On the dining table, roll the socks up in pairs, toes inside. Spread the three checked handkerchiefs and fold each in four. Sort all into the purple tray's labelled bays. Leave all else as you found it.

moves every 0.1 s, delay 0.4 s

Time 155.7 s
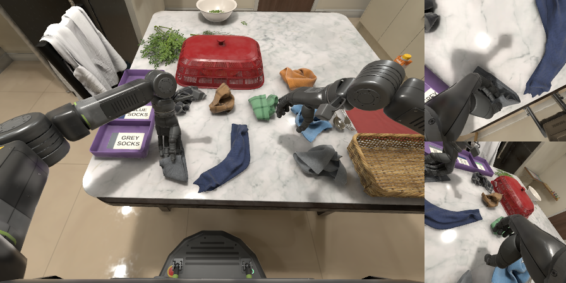C556 R556606340500600500443500582056t515511624i521582625m504583625r487583622l473585609e627560267 L468627322503543410501410457011t515466625i521441625m504440625r487440622l473439609e407576303 E500552

L499497509505500500500
L499496510505500500500t500502500i500498500m500498500r500498500l500498500
L499496509505500500500t500502500i500498500m500498500r500498500l500498500
L499495507508500500500t500503500i500497500m500498500r500497500l500498500
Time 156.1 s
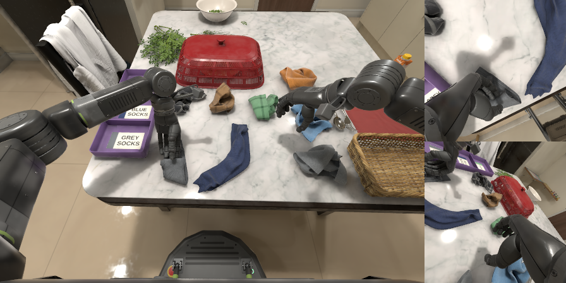C556 R556606340500600500443500582056t515511624i521582625m504583625r487583622l473585609e627560267 L467626323502547412501412453019t515470624i521436625m504436625r487435622l473433609e407575303 E500552

L499494505511500500500l500498500
L499492503513500500500t500503500i500497500m500497500r500497500l500497500
L499491503513500501500m500498500
L500491502513500500500t501503500i500497500m500497500r500497500l500497500
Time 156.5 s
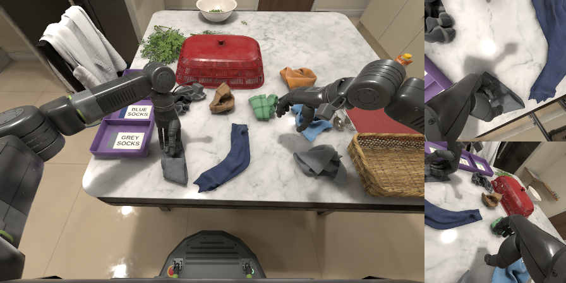C556 R556606340500600500443500582056t515511624i521582625m504583625r487583622l473585609e627560267 L467625328502555417501417445025t514473624i521433625m504433625r487433622l473431609e406572303 E500552

L499493500513500500500
L499494498515499500500t500503500i500497500m500497500r500498500l500497500
L499495496517499501500r500498500
L500496494518500501500t500503500i500498500m500498500r500498500l500498500
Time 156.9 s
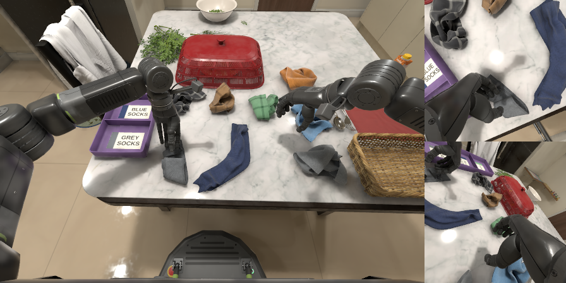C556 R556606340500600500443500582056t515511624i521582625m504583625r487583622l473585609e627560267 L467623330502570428502428430031t515476624i521430625m504430625r487429622l472427609e402570302 E500552

L500496492518500501500i500498500m500498500r501498500l500498500
L499496490518500501500t500503500i500498500m500498500r501498500l500498500
L500497488518500500500i500498500m500498500r500498500l500498500
L500498487518500500500t500502500i500498500m500498500r500498500l500498500e489499491
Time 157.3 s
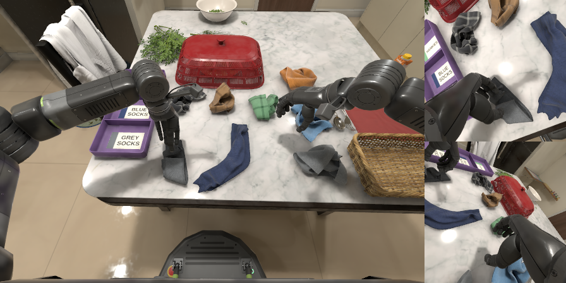C556 R556606340500600500443500582056t515511624i521582625m504583625r487583622l473585609e627560267 L467622330502585447503447416037t515479624i521427625m504427625r487427622l472425609e396569299 E500552

L500498486517500500500
L500497491511500500500t500501500
hold
hold
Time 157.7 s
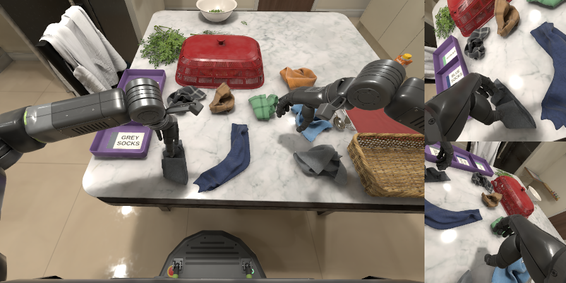C556 R556606340500600500443500582056t515511624i521582625m504583625r487583622l473585609e627560267 L467621327501595470503470405042t515482624i521424625m504425625r488424622l472422609e391569295 E500552

hold
L498504496501500500500t500498500i500501500m500501500r500503500l500503500
L497508492502500500500t501492499i500504499m500502499r500506500l500506500
L497511491502500501500t500498500i500502500m500503500r500502500l500501500
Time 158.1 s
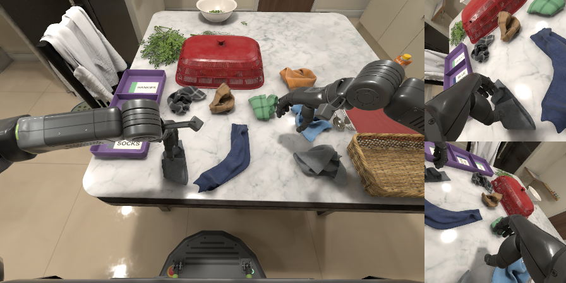C556 R556606341500600500443500582056t515511624i521582625m504583625r487583622l473585609e627560267 L468621325501598480503479402043t515482624i521424625m504424625r488424622l472421609e390569294 E500552

L498510492502501501500t500496500i500504500m500505500r500506500l500504500
L499509494502501500500t500497500i500504500r500506500l500504500
L499509496502500500500i500504500m500505500
L499509497t500497500i500504500m500505500l500504500
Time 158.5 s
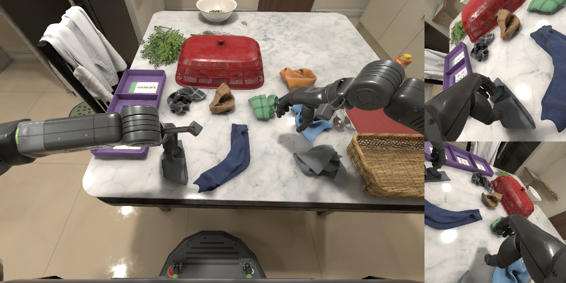C556 R556606341500600500443500582056t515511624i521582625m504583625r487583622l473585609e627560267 L467624323501598481503481402036t515478624i521426625m504426625r488428622l472426610e389571292 E500552

L499509498499500500500t500497500i500504500
L499508499t500496500i500502500m500501500r500503500l500504500
L499508500498500500500t501487497i500506499m500503499r500504500l500505500
L499506500t500499500i500501500m500501500r500501500l500501500
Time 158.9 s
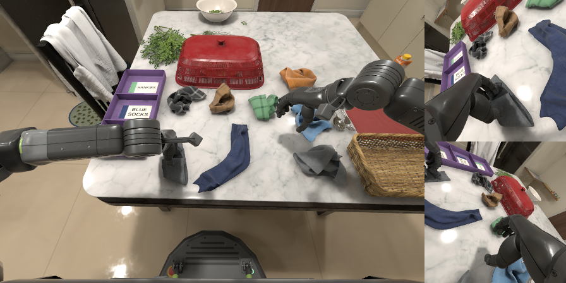C556 R556606341500600500443500582056t515511624i521582625m504583625r487583622l473585609e627560267 L466628322500599484503484401029t515475624i521430625m504431625r488433622l472429610e388573291 E500552

L500504500499500500500t500494498i500504499m500503499r500503500l500504500
L500501500498500500500t501488496i500507498m500505499r500503500
L500500500496500500500t502479492i499512497m500507498
L499499500495500500500t502478491i499512496m501507498r500502500l501502500
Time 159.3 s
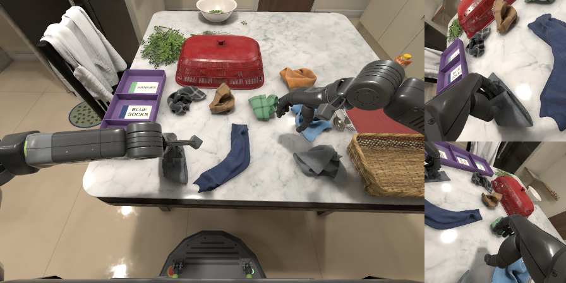C556 R556606341500600500443500582056t515511624i521582625m504583625r487583622l473585609e627560267 L466632321500598481503481402016t516467623i521436625m504435625r488437622l472435610e389575291 E500552

L499499500495500499500t502481492i499512496m501506498r500502500l501502500
L500499501495500499500m500506498r500502500l500502500
L499500501495500500500t502481491i500514495m500507498r500503500l500502500
L499499501492500500500t502480491i500515495m500508498r500503500l500503500
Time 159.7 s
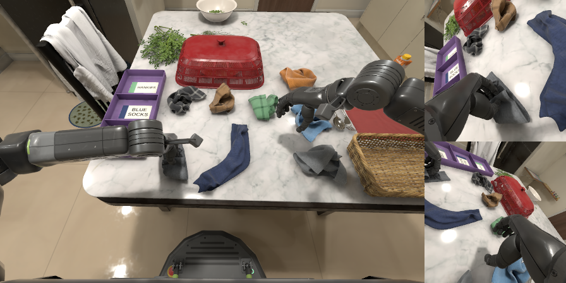C556 R556606341500600500443500582056t515511624i521582625m504583625r487583622l473585609e627560267 L466632322500597477503477403004t516459620i521440624m504439624r488440622l472438610e389575291 E500552

L499499501488500500500e504494507
L499498502487500500500t502479490i499516494r500502500
L500497502487500500500t502478490i499517494m501508497r500502500l500502500
L500497501492500499500t502478489
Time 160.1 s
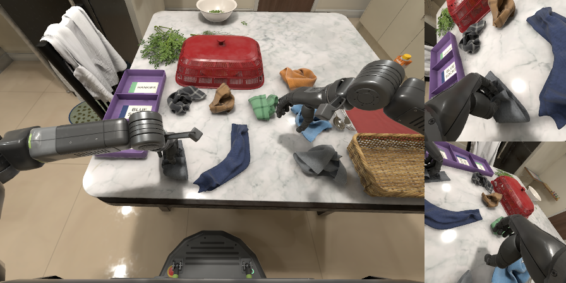C556 R556606341500600500443500582056t515511624i521582625m504583625r487583622l473585609e627560267 L466632322500595470503470405002t516458621i521440624m504441624r488442622l472440610e390574292 E500552

Lt502477489i499517494m500509497r500502500
Li499517494l500501500
L499499498500500500500i499518493l500501500
Lt502476488i498518493m501509496r500501500l500502500
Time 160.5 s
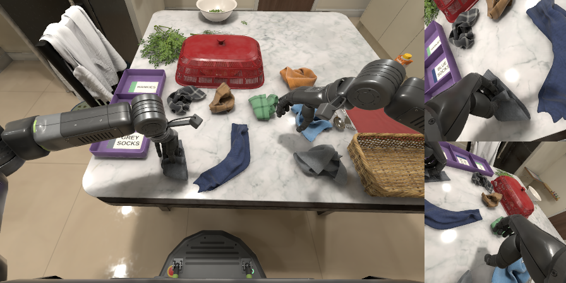C556 R556606340500600500443500582056t515511624i521582625m504583625r487583622l473585609e627560267 L466631322500588453503453412002t517458622i521440625m504442625r488445622l472443610e392572294 E500552

Lt502475488r500501500
Li498518493m501509496
hold
Li500519493r500501500l500501500
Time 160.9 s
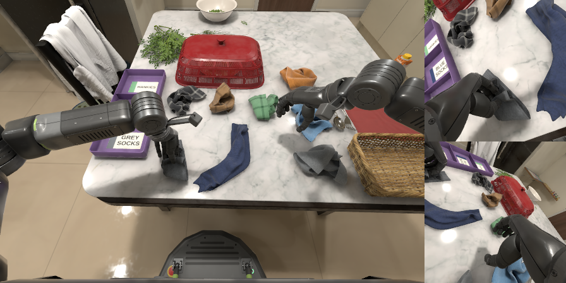C556 R556605340500600500443500582056t515511624i521582625m504583625r487583622l473585609e627560267 L466631322501588453502453412001t517458622i523441625m503443625r488447622l472444610e392572294 E500552

Lm501510496
Lt502475487
Lt502474487i497519492r500501500
hold
hold
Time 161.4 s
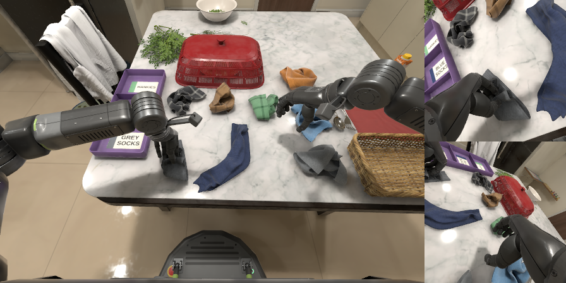C556 R556606340500600500443500582056t515511624i521582625m504583625r487583622l473585609e627560267 L466631322501588453502453412001t517458622i522441626m504443625r488448622l472446610e392572294 E500552

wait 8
L500495499498500500500
L500490499495501500500
L500488498494501500500
L499489496494501500500
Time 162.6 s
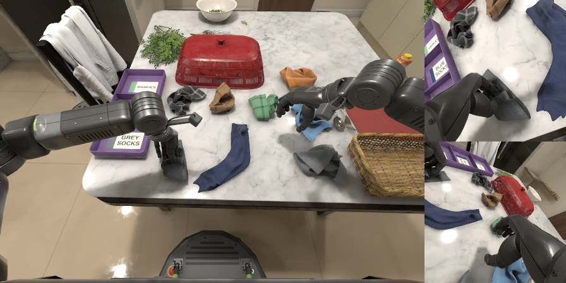C556 R556606340500600500443500582056t515511624i521582625m504583625r487583622l473585609e627560267 L466631322501588453502453412001t517458622i520441626m505443626r488449622l472447610e392572294 E500552

L499491495494502499500
L500493494494502499500
L500495492494503500500
L500496490494504501500
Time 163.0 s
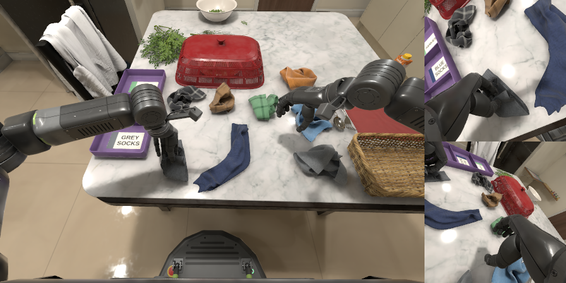C556 R556606340500600500443500582056t515511624i521582625m504583625r487583622l473585609e627560267 L466628321500585447502447415001t517458623i520441626m505443625r488449622l472447610e393571295 E500552

L499496488495505500500
L499496486495506500500
L499497486495506500500l500501500
L500499487496506500500
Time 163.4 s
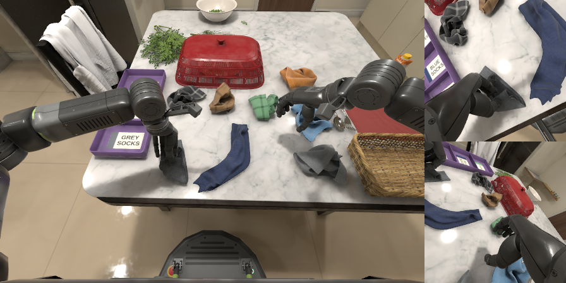C556 R556606340500600500443500582056t515511624i521582625m504583625r487583622l473585609e627560267 L466625318499580440498440420001t517458623i520441626m505444625r488449622l472447610e393570296 E500552

L499500488497505500500
L499499488497504501500
L499499489498504501500
L499500490498504500500
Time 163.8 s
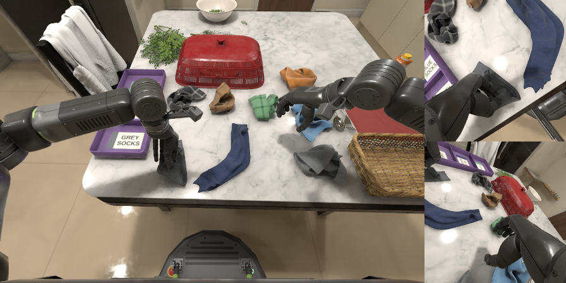C556 R556605340500600500443500582056t515511624i521582625m504583625r487583622l473585609e627560267 L466624313493575435492434425001t517459623i520441626m505444625r488449622l472447610e393570296 E500552

L499501491498504500500
L498501492499504500500
L499500494
hold
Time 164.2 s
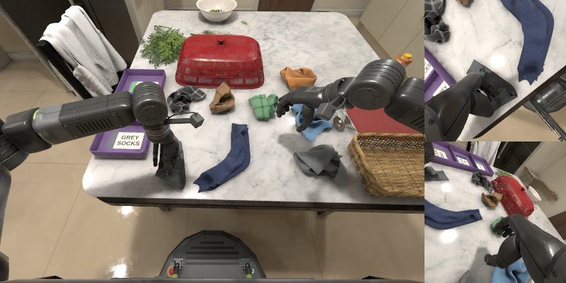C556 R556606340500600500443500582056t515511624i521582625m504583625r487583622l473585609e627560267 L466624309488573433488432428001t517459623i520441626m505444625r488449622l472448610e393570296 E500552

hold
hold
L499498499496500501500
L500497499493500501500
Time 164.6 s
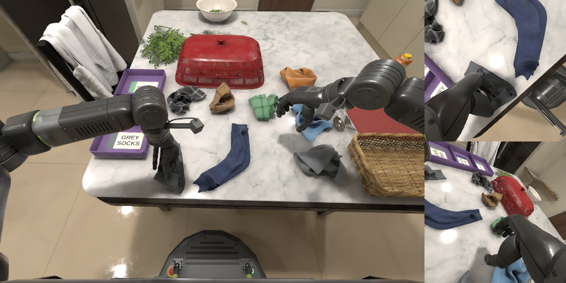C556 R556606340500600500443500582056t515511624i521582625m504583625r487583622l473585609e627560267 L465624306485572432485431429001t517459623i520441626m505444625r488449622l472448610e393571296 E500552

L500495500492500501500
L500495500492500502500
L499495499492500502500e507496506
L500496499493500501500
L499497499495500501500
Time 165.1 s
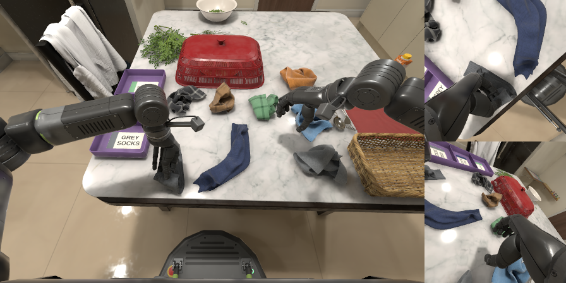C556 R556605340500600500443500582056t515511624i521582625m504583625r487583622l473585609e627560267 L465624306485569429486427433001t517459623i520441626m505444625r488449622l472448610e394571297 E500552

hold
hold
hold
L500500499504500499500
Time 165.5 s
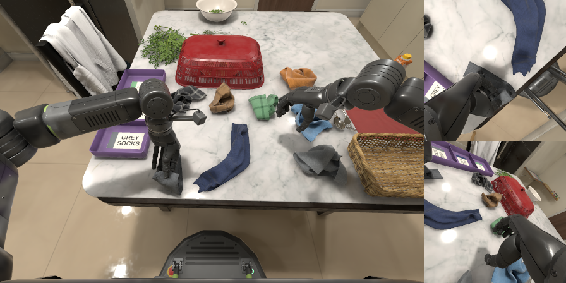C556 R556606340500600500443500582056t515511624i521582625m504583625r487583622l473585609e627560267 L465622306483559421488419442001t517459623i520441626m505444625r488449622l472448610e397570299 E500552

L500501500507500498500
L499502500508500498500
L499502500507500498500
L499502502507500498500
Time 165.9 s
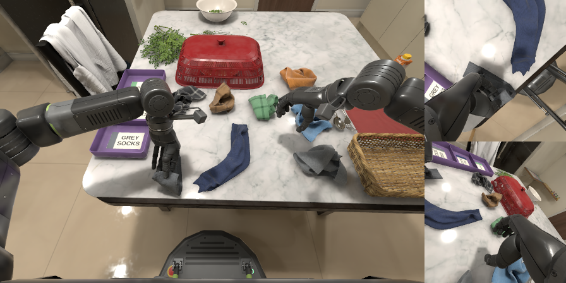C556 R556606340500600500443500582056t515511624i521582625m504583625r487583622l473585609e627560267 L465622306483558421488419443001t517459623i520441626m505444625r488449622l472448610e397570299 E500552

L499501504507500498500
L499500506507500499500
L499500507507500499500
L499502508507500499500
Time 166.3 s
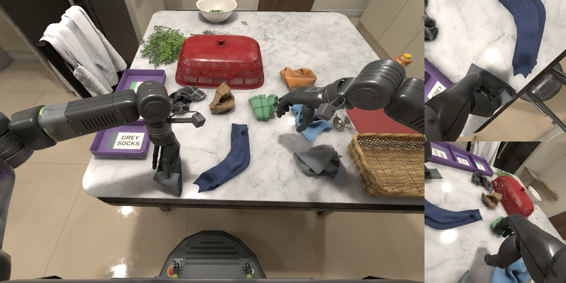C556 R556606340500600500443500582056t515511624i521582625m504583625r487583622l473585609e627560267 L465623306484566427486425435001t517459623i520441626m505444625r488449622l472448610e395570298 E500552

L498503507506500499500
L498503506505500499500
L499503506505500498500
L499504505504500499500i500520492
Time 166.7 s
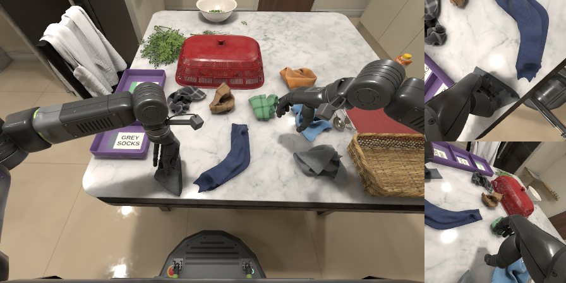C556 R556606340500600500443500582056t515511624i521582625m504583625r487583622l473585609e627560267 L465624310486574434484433428001t517458623i520441626m505444625r488449622l472448610e393570296 E500552

L499504504503500499500
L499504504503500499500m500510495
L499504503503500499500r500501500
L499504502503500500500
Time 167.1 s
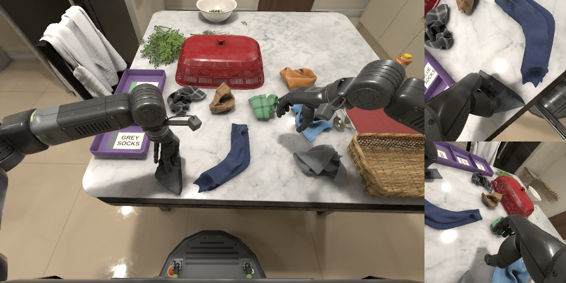C556 R556606340500600500443500582056t515511624i521582625m504583625r487583622l473585609e627560267 L465626313487579440483439423001t517458623i520441626m505444625r488449622l472448610e392570295 E500552

L499504502504500499500
hold
hold
hold
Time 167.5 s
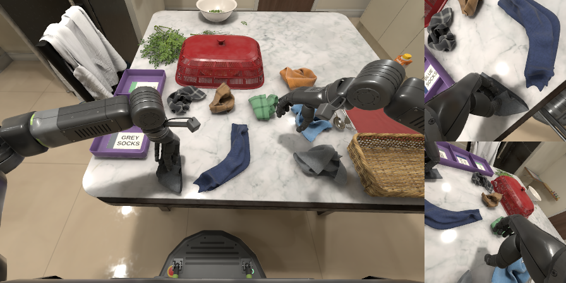C556 R556606340500600500443500582056t515511624i521582625m504583625r487583622l473585609e627560267 L465628315488581443483441421001t518458623i524441626m504444625r488449622l472448610e392571295 E500552

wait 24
L500501500503500500500t501475488i496518493m500509496
L500502500506499499500t499486495i497512496m500505498r500496500l500497500
L500502500508498499500t498500500i498504498m500500499r500493500l500495500
L499502500508498499500t498507501i500501499m500497499r500493500l500492500
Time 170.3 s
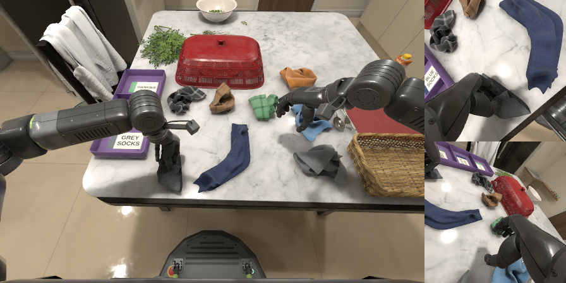C556 R556606340500600500443500582056t515511624i521582625m504583625r487583622l473585609e627560267 L465629315489583445482444419001t518458623i524441626m504444625r488450622l472448610e391571294 E500552

L499502500507498499500t498509501i500499499m500495499r500493500l500495499
L499501499508498498500t498507501i500499500m500496500l500495500
L499501499511498498500t498507501i500496500m500495501r500495500l500494500
L499501499513497498500t499503500r500496500
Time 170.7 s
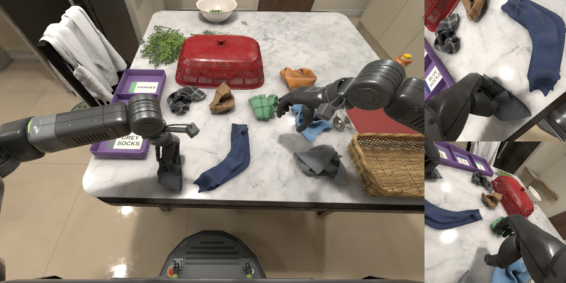C556 R556606340500600500443500582056t515511624i521582625m504583625r487583622l473585609e627560267 L465630316490587453483452414003t517460623i521441626m504443625r488445622l472444610e390572293 E500552

L499501498514496498500t500503500i500496500m500497500r500496500l500495500
L499501498515496498500t501501500l500498500e493503492
L498501498515496498500t501503500i500496500m500497500r500497500l500497500
L498500499514496498500
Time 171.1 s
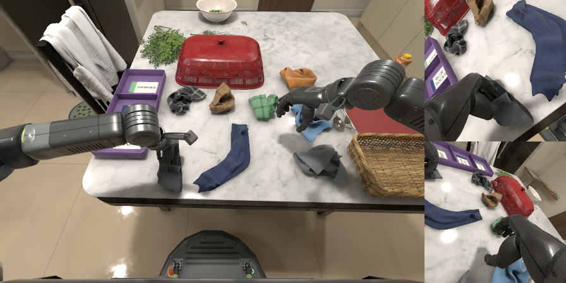C556 R556606340500600500443500582056t515511624i521582625m504583625r487583622l473585609e627560267 L465631317493592462484462409014t515469625i521440625m504438625r488439622l472438609e388573290 E500552

L499499500510496499500t500505500i500496500m500496500r500496500l500495500
L499499501505496500500t500503500i500498500m500498500l500497500
L499500502502496500500t500506500i500495500m500495500r500495500l500495500
L499500502501497500500t500504500i500498500m500497500r500498500l500498500
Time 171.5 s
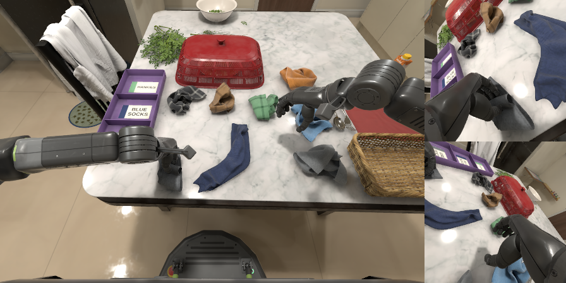C556 R556606340500600500443500582056t515511624i521582625m504583625r487583622l473585609e627560267 L465632317498599484489484402022t515472624i521435625m504435625r488434622l472432609e384575286 E500552

L499500503501497500500t500508499i500494500m500494500r500495500l500495500
L499500503501496500500t500505499i500498500m500497500r500497500l500498500
L499500503501496500500t501508499i500494500m500493500r500494500l500494500
L498499502501496500500t501506500i500496500r500496500l500496500
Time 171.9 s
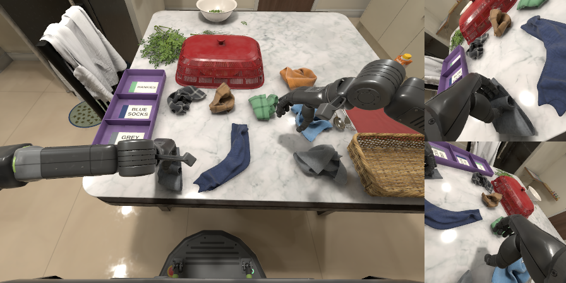C556 R556606340500600500443500582056t515511624i521582625m504583625r487583622l473585609e627560267 L464632318499600491495491401032t515477624i521430625m504430625r488430622l472427609e385577286 E500552

L498499502501497500500t501508500i500494500m501490500r500494500l500494500
L499500502501497500500
L499500503501496500500t500507500i500495500m501491500r500495500l501495500
L498500503501496500500i500496500m500497500
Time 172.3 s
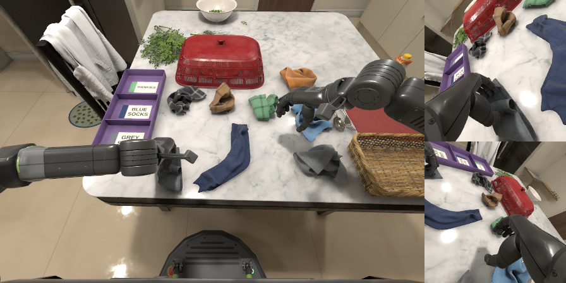C556 R556606340500600500443500582056t515511624i521582625m504583625r487583622l473585609e627560267 L464632320500600492499492400041t515483623i521426625m504427625r488426622l472424609e386577286 E500552

L498499503501497500500t500507500i500494500m499498500r500495500l500495500
L499499502501498500500i500495500r500496500l500496500
L499499502501498500500t500506500i500495500m500497500r500495500l501499500
L499500502501498500500t501505500i500496500r500496500l500497499
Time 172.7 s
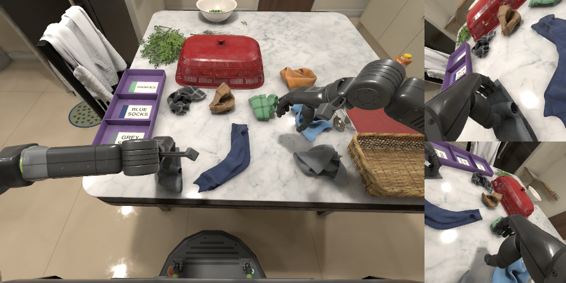C556 R556606340500600500443500582056t515511624i521582625m504583625r487583622l473585609e627560267 L464632321500600494505494400059t515492623i521420625m505415625r488419622l472416609e387578287 E500552

L498499503501498500500t501506500i500495500m500495500r500495500l500495498
L498499503501498500500t501504500
L498499503t500505500i500495500m500495500r500495500l500496499
L499500502500498500500
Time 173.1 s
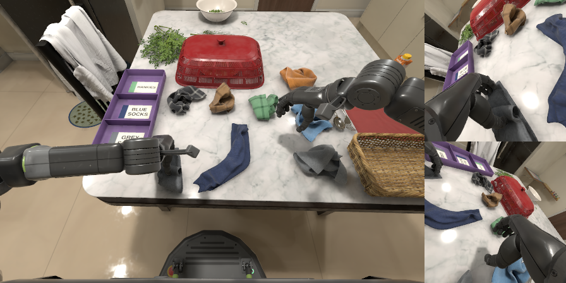C556 R556606340500600500443500582056t515511624i521582625m504583625r487583622l473585609e627560267 L463632322500600495509495401070t515498624i521413625m504413625r488413622l473412610e387578287 E500552

L499499502500498500500t500505500i500495500m500495500r500495500l500497499
L499499502501498500500l500497499
Lt500501500
L499500500t500499501
